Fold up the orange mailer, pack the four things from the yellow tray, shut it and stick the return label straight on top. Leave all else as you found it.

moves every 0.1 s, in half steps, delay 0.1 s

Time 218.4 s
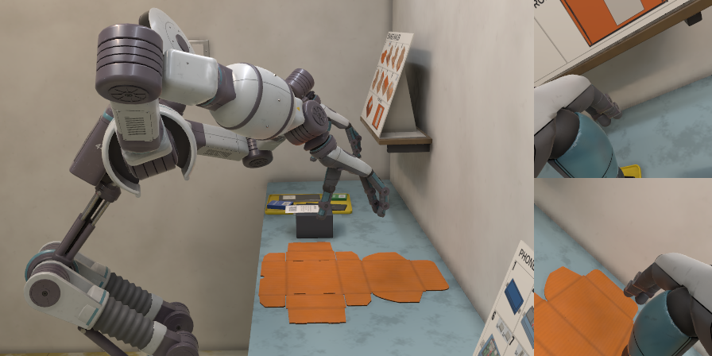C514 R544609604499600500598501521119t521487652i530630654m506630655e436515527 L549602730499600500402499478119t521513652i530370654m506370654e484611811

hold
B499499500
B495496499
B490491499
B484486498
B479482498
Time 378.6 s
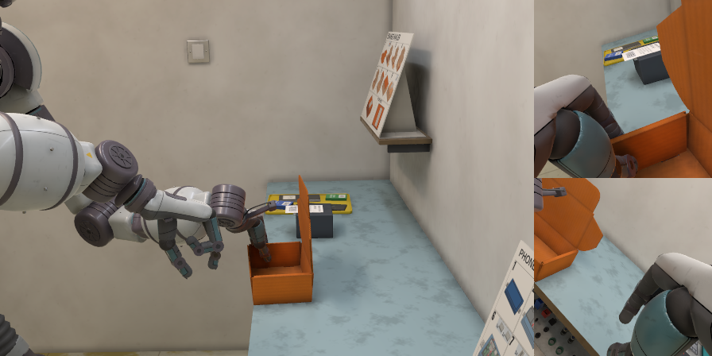C514 R461608522516599504594483530016t522533653i523584655m509554593e361523424 L491646634529593522505521402000t525457652i525432654m509442578e382625653

hold
hold
L504526495499498506500e496504476
L507526496493496512500e495504460
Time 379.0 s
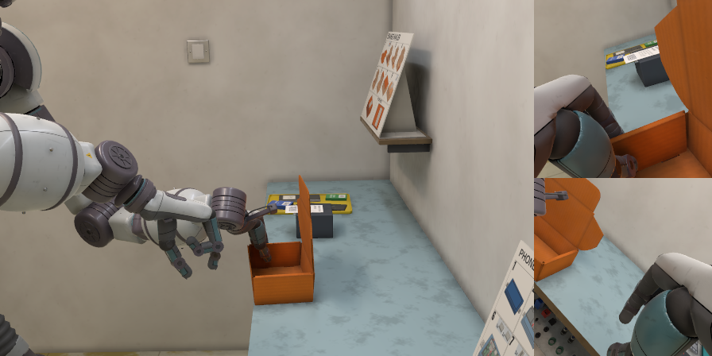C514 R461608521516599504594483530016t522533653i523584655m509554593e361524424 L491646633529593523505523403000t525457652i525432654m509442578e382625652

L507524496491496516500e497504449
L508522497491496516500e497502446
L508522497491496516500e499498445
L506520498490496514500e501494448
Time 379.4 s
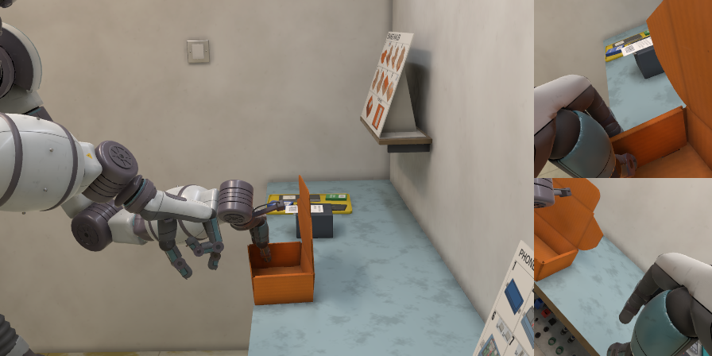C514 R461608521516599504594483530016t522533653i523584655m509554593e361524423 L491646633519597517505517402000t524454652i525430655m509443578e382626643

L505522497495496513500e501496458
L503526498500498510500e503498472
L502528496504500507500
L502532496507500503500
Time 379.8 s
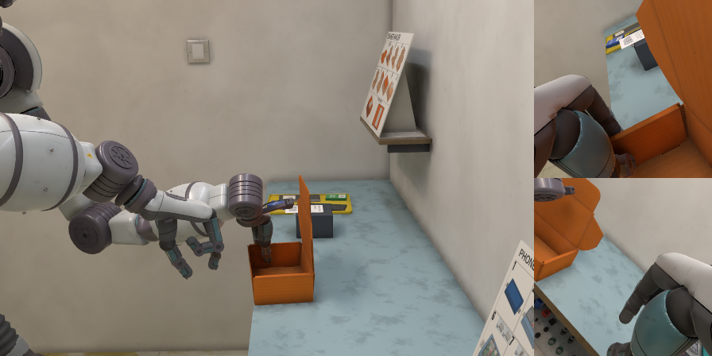C514 R462608521516599504594483530016t522533653i523584655m509554593e361524424 L491647633511598514506513401000t523454652i525430655m509444578e383624635

hold
hold
hold
hold
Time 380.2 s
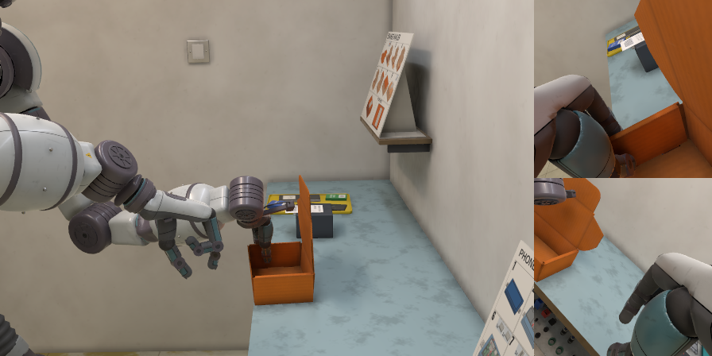C514 R461608521516599504594483530016t522533653i523584655m509554593e361524424 L491647633511598516506515401000t523454652i525430655m509443578e383624635

L502528496t500497499i501506498m500501501
L503526498t500501500i500501500m500500501
L503522498i500499500
L502518496e493502490
L502516496t500501500i500499500m500501501e494502487
L502514496i500499500m500501502e495500489
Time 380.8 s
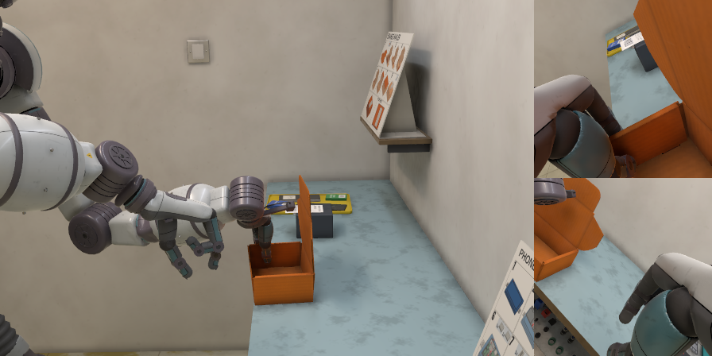C514 R462608521516599504594483530016t522533653i523584655m509554593e361524424 L492647633510598516506515401001t523456652i525428655m509442577e383624634

Lt500506500i499495499e497500495
Lt499508501i499493500m500504507
L500514500i499494500m499504513
Lt499503501i499497500m499502511
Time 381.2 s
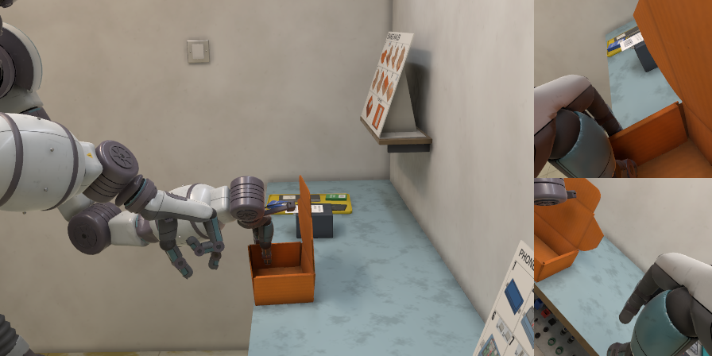C514 R462608521516599504594483530016t522533653i523584655m509554593e361524423 L492647632510598516506516401009t523462652i524422655m509444580e383624633

L501518502t499500501m499500516
Lm500499515
Lm500499516
Lm500498512
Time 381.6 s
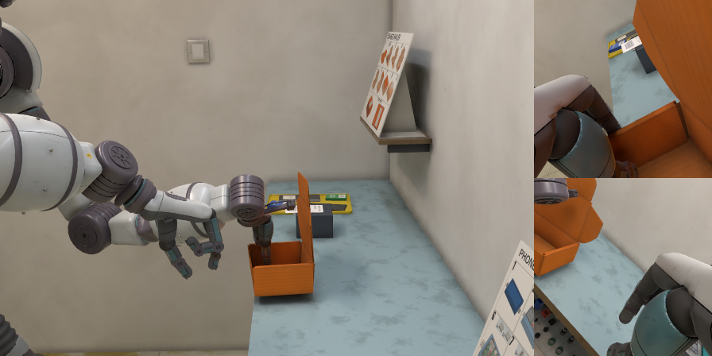C514 R462608521516599504594483530016t522533653i523584655m509554593e361523423 L492645632510598517506516402010t522464654i523420655m509446592e384624633

hold
Li500502500m499499507
Lm499499506
Li500504500
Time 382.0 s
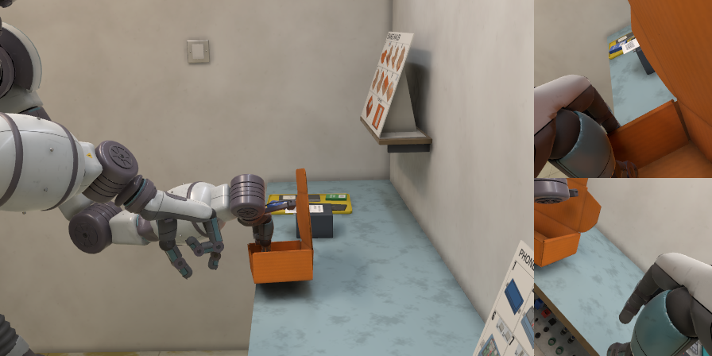C514 R462608521516599504594483530016t522533653i523584655m509554593e361524424 L492645633510598517506517402012t522463654i523418655m508445597e384623633

Lt500498500i500504499m500501502
Lt499495500i500504499m500501498
Lt500494499m500501497
Lt500494500i500501500
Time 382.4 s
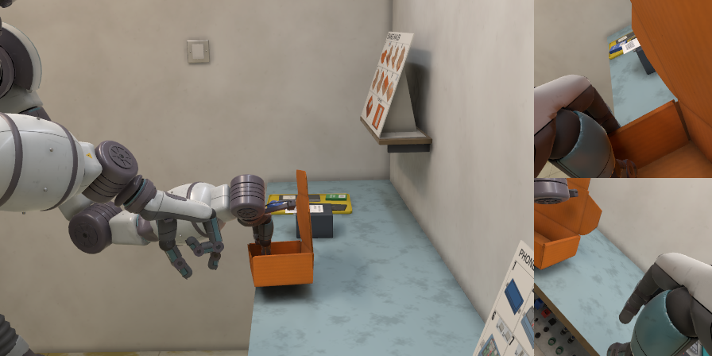C514 R462608521516599504594483530016t522533653i523584655m509554593e361524424 L492645632510598517506517402007t521460654i523420655m508445593e384624633

Lt500495500
Lm500500503
Lt500495500
Lt500495500
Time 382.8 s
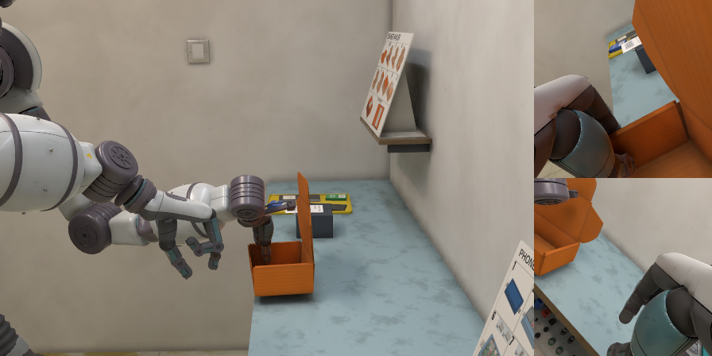C514 R462608521516599504594483530016t522533653i523584655m509554593e361524423 L492646632510598517506517402001t521455653i523420655m508446589e384624633

Lt500495500
Lt500499499i501504499
Lt500495497i501507498m500500502
Lt501491496i502511497m500500498
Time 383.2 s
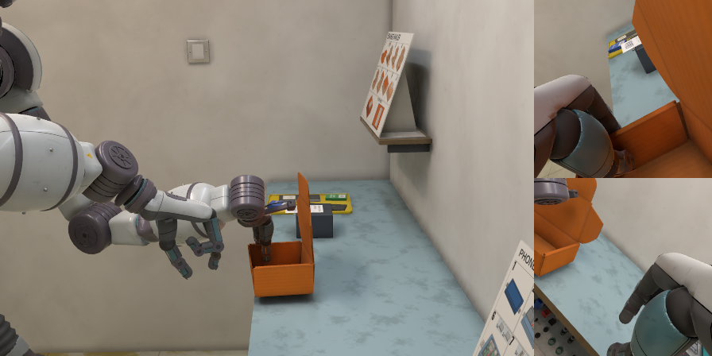C514 R462608521516599504594483530016t522533653i523584655m509554593e361524424 L492646632510598517506516402000t522451653i524422655m508446588e384624633

Lt501489496i502511497m500500497
L501520504497500499500t501490497m500500497
L501516504m500500497
L500514507494500499500i501508498m500500497
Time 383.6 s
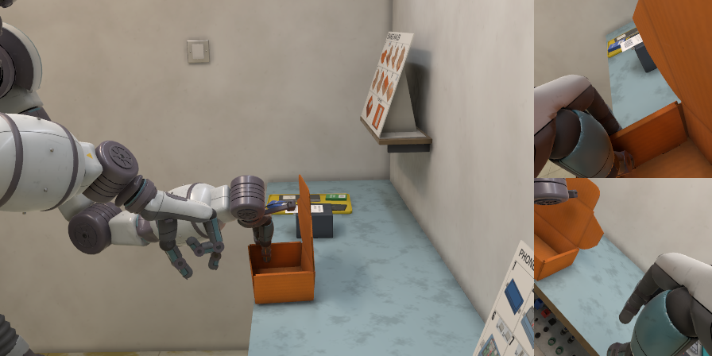C514 R462608521516599504594483530016t522533653i523584655m509554593e361524424 L492646632510598516506516401000t522451653i524426654m509445583e384624633

L500512507494500499500m500500497
L500510507494500499500
L499508506494500499500m500499498
L499508506494498499500
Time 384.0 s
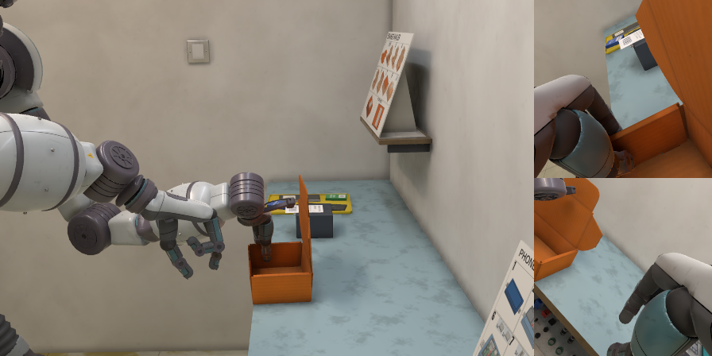C514 R462608521516599504594483530016t522533653i523584655m509554593e361524424 L492646632511599513506512401000t521451653i524426654m509445580e383624633

L499506506496498501500
L499504503496500501500
L499502503494500499500
hold
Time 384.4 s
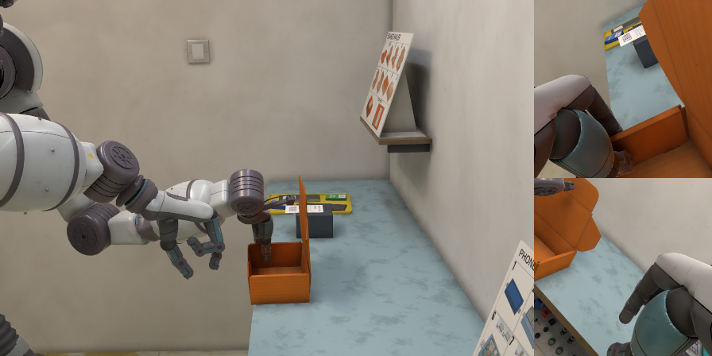C514 R462608521516599504594483530016t522533653i523584655m509554593e361524424 L492646633511599509507509401000t521451653i524426654m509444579e382625633

Li501507498
Lt501494498i500504499
Lt501497499i500502500
Lm500501501
Lm500501502
Lt501494498i501505498
Lt501491497i501508497
L503502508m500499499
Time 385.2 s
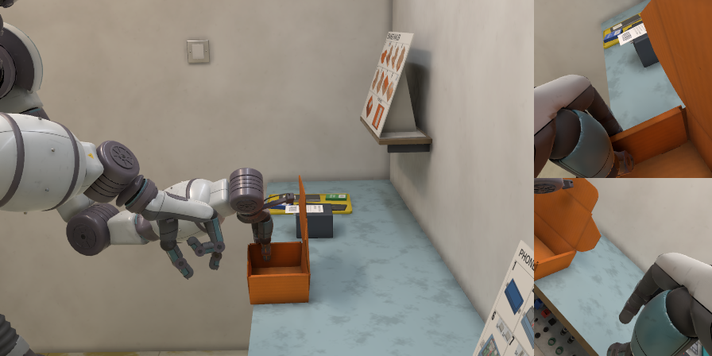C514 R462608521516599504594483530016t522533653i523584655m509554593e361524424 L492646633512599508507507401000t521451653i524425654m509445580e382625633

L510502529t501491497i501508498e512498535
L518502551500502500500t501490497i501509498e518494563
L521502563t502490497m500500499e521492577
L523502562498504501500t503487496i502511496e519490571
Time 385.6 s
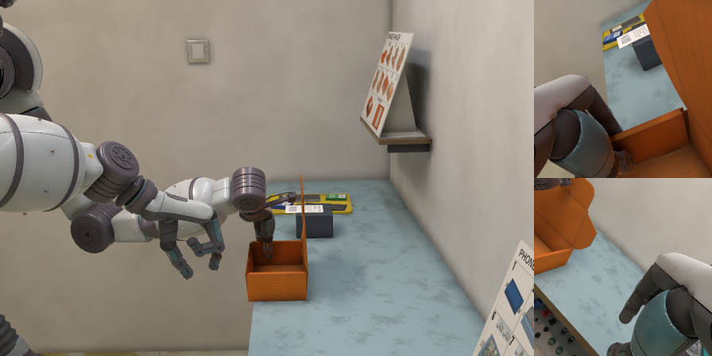C514 R462608521516599504594483530016t522533653i523584655m509554593e361524423 L494646638512599509507508401000t521450652i524426654m509444580e384624639

L523502562t503485495i502514495e515492558
L522502560t503483493i503516494e509492542
L522502560500502500500t503481492i503518493
L523500562500504500500t503483494i502515495
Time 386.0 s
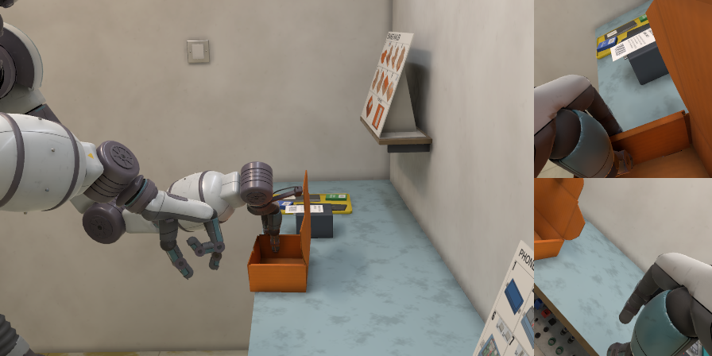C514 R462608521516599504594483530016t522533653i523584655m509554593e361524424 L498646651511599508505507400000t521450652i524426654m509444579e388622651

L523500562t503486496i502512496
L520500561t503486495i502513496
L520500559501502497500i502513496
L519502553t503490497i501509497m500500499
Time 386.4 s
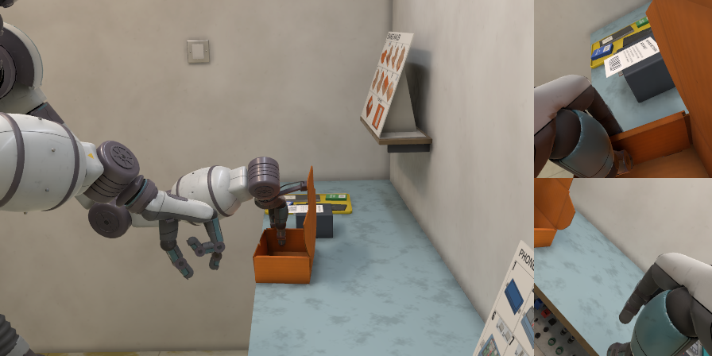C514 R462608521516599504594483530016t522533653i523584655m509554593e361524424 L503646663511599507503507400000t520450653i524426654m509444579e389620657

L512502533500502500500t503492498i501508498
Lt503489497i501510497
Lt503491497i501507498
Li501508497
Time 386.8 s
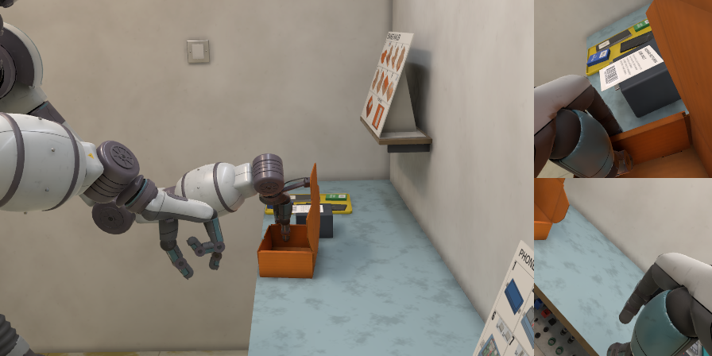C514 R462608521516599504594483530016t522533653i523584655m509554593e361524424 L506646670511599507502507400000t520450653i524426654m509444578e390619661

Lt502494498i501506498
Lt500499500i500502500
Lt500501500i500500501
Li500499500
Lt500501500
Lt500501500i500499499
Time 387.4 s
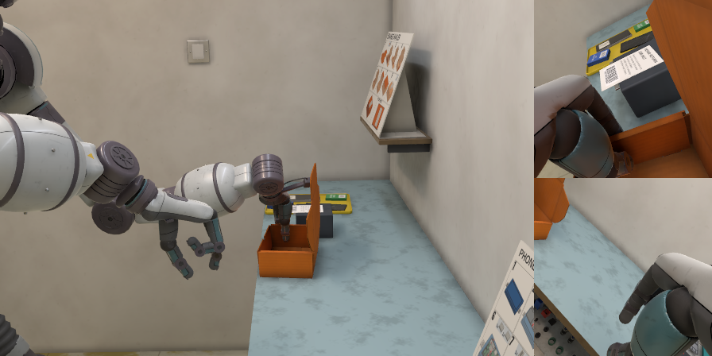C514 R462608521516599504594484530016t522533653i523584655m509554593e361524424 L506646670511599507502507400000t520452653i524424655m509444578e390619661

Lt500504500i499497500
Lt501512500i499492500m500502504
Lt501515500i499491500m500501511
Lt501511500i499494500m500501510
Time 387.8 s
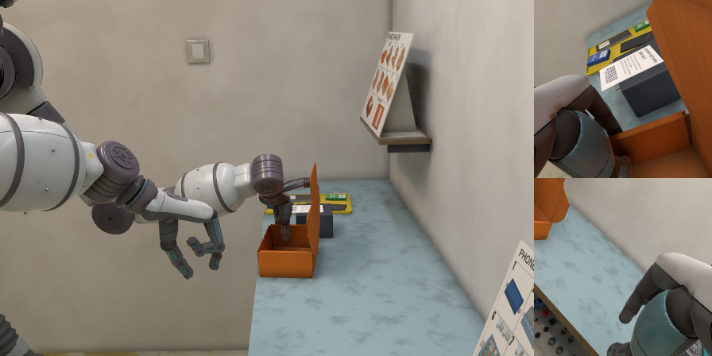C514 R462608521516599504594484530016t522533653i523584655m509554593e361524424 L506646670511599507502507400007t521459653i523418654m509446580e390619661

Li499498500m500502511
Li500501500m500498512
L499506503i500502500m499497512
L497502502i500503500m499497509
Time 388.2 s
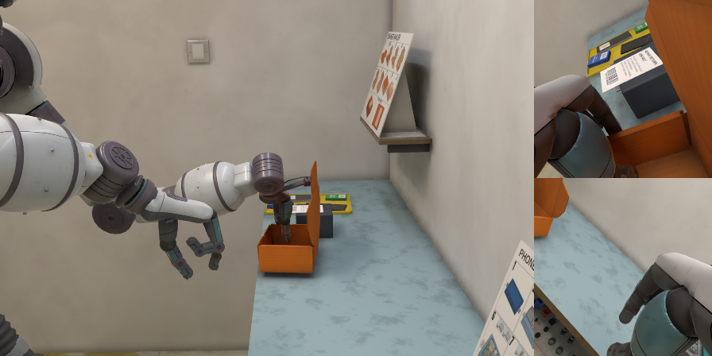C514 R462608521516599504594483530016t522533653i523584655m509554593e361523424 L506645670511599508502508400016t521467653i522414654m509447592e391619661

L497494502499500498500m499497507e497502509
L495482503499500496500m500498505
L495464503499500491500
L489446502500500486500i500501500m500502498
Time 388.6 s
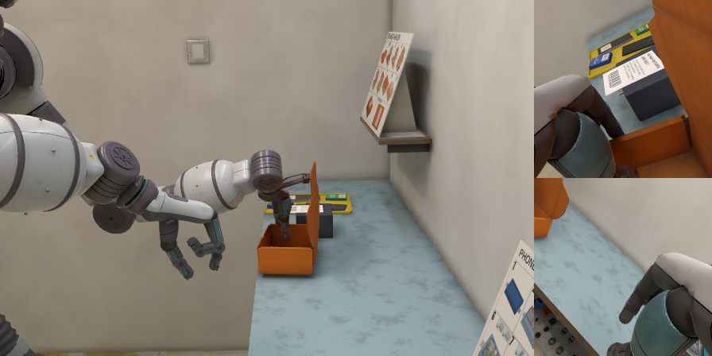C514 R462608521516599504594484530016t522533653i523584655m509554593e361524424 L505642670513599508502508400017t521467653i523416655m508444600e390619662

L483434507500502483500m500503496
L475428520500502483500m500503495e477508530
L470424537499500488500m500501497e481502540
L464426554m500500498e487496545
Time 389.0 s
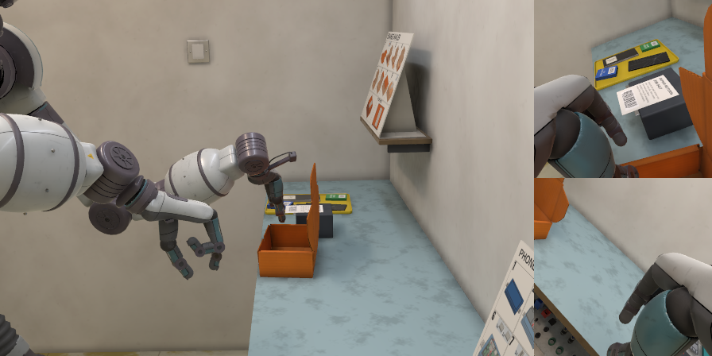C514 R462608521516599504594483530016t522533653i523584655m509554593e361524424 L502628673524597508502507400015t521467653i523417655m508447596e387621666

L467438554500500500500m500500498
L480464535m500500498
Lm500499498
hold
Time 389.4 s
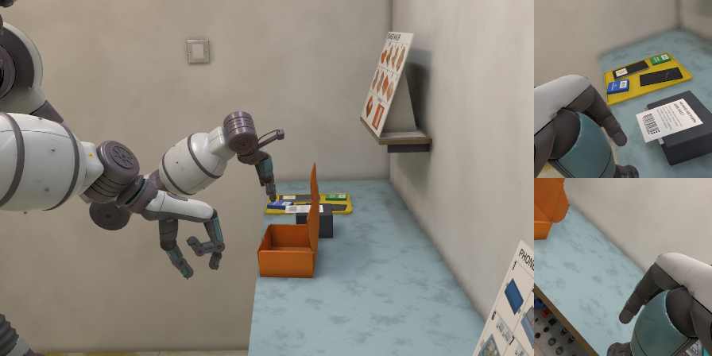C514 R462608521516599504594484530016t522533653i523584655m509554593e361523424 L497618682526596507502507400015t521467653i523417655m508446594e384620673

L502500499
hold
hold
Lt500502501i500496501
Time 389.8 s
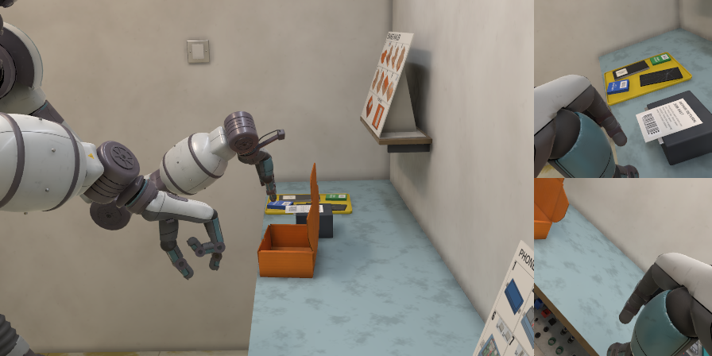C514 R462608521516599504594484530016t522533653i523584655m509554593e361523424 L497617681525596507502507400016t521467653i523417655m508445593e385620673

Lt500514503i499484503
Lt500530502i499471501
Lt501535499i499462497
Lt501531496i500474496
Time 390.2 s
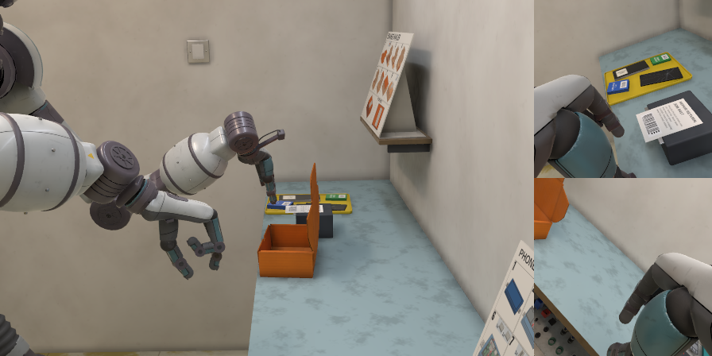C514 R462608521516599504594484530016t522533653i523584655m509554593e361523424 L497618681525597507502507400049t521489656i522394657m508445593e385620673

Lt500519497i500484497
hold
hold
hold
hold
